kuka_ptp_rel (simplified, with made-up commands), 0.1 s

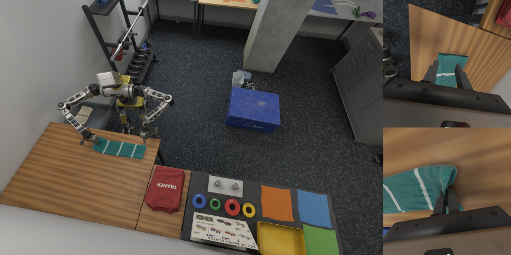R joints 90 50 -103 100 -93 65 -121, 478 -206 874, 13 15 -98, -14 -98 -17, 7. L joints 110 67 -118 118 -102 61 -44, 456 273 941, 37 -8 -93, 92 -12 37, 40. Torso joints 399. Base. Camera 1093 686 2361, -49 1 -87, -3 100 2

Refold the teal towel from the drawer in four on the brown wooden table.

R: PTP_REL {A1 0.28, A2 0.92, A3 0.70, A4 0.48, A5 0.99, A6 -0.18, A7 -0.67}
